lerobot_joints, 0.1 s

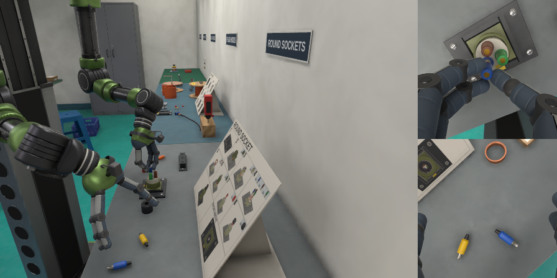R joints 26 -13 105 51 -72 62, 490 -308 147, 55 -12 -83, -30 -95 -6, 126, tips 0 -75 146, 12 74 147, -12 74 147. L joints -24 -12 101 37 -79 94, 363 35 88, 11 1 -99, -23 -97 -4, 1, tips 0 11 145, 12 -10 147, -12 -4 145. Torso joints 788. Base. Camera 777 -728 531, -23 90 -37, 97 24 0
{"right_j1.pos": 25.7, "right_j2.pos": -13.2, "right_j3.pos": 104.6, "right_j4.pos": 50.9, "right_j5.pos": -71.8, "right_j6.pos": 61.8, "right_grip.pos": 100, "right_thumb_x.pos": 0.0, "right_thumb_y.pos": -74.9, "right_thumb_z.pos": 145.6, "right_index_x.pos": 11.5, "right_index_y.pos": 73.6, "right_index_z.pos": 146.7, "right_middle_x.pos": -11.5, "right_middle_y.pos": 73.6, "right_middle_z.pos": 146.7, "left_j1.pos": -23.6, "left_j2.pos": -12.3, "left_j3.pos": 101.5, "left_j4.pos": 37.0, "left_j5.pos": -78.6, "left_j6.pos": 93.8, "left_grip.pos": 1, "left_thumb_x.pos": 0.0, "left_thumb_y.pos": 11.4, "left_thumb_z.pos": 145.2, "left_index_x.pos": 11.5, "left_index_y.pos": -10.2, "left_index_z.pos": 146.9, "left_middle_x.pos": -11.5, "left_middle_y.pos": -4.0, "left_middle_z.pos": 144.7, "t1.pos": 788.2, "forward.pos": 0.0, "left.pos": 0.0, "turn_left.pos": 0.0}

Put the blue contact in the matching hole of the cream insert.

{"right_j1.pos": 25.7, "right_j2.pos": -13.2, "right_j3.pos": 104.6, "right_j4.pos": 50.9, "right_j5.pos": -71.8, "right_j6.pos": 61.8, "right_grip.pos": 100, "right_thumb_x.pos": 0.0, "right_thumb_y.pos": -74.8, "right_thumb_z.pos": 145.6, "right_index_x.pos": 11.5, "right_index_y.pos": 73.6, "right_index_z.pos": 146.8, "right_middle_x.pos": -11.5, "right_middle_y.pos": 73.6, "right_middle_z.pos": 146.8, "left_j1.pos": -23.6, "left_j2.pos": -12.3, "left_j3.pos": 100.2, "left_j4.pos": 37.3, "left_j5.pos": -77.4, "left_j6.pos": 92.7, "left_grip.pos": 0, "left_thumb_x.pos": 0.0, "left_thumb_y.pos": 8.0, "left_thumb_z.pos": 144.0, "left_index_x.pos": 11.5, "left_index_y.pos": -4.3, "left_index_z.pos": 144.9, "left_middle_x.pos": -11.5, "left_middle_y.pos": -4.5, "left_middle_z.pos": 145.2, "t1.pos": 788.2, "forward.pos": -0.1, "left.pos": -0.1, "turn_left.pos": 0.0}
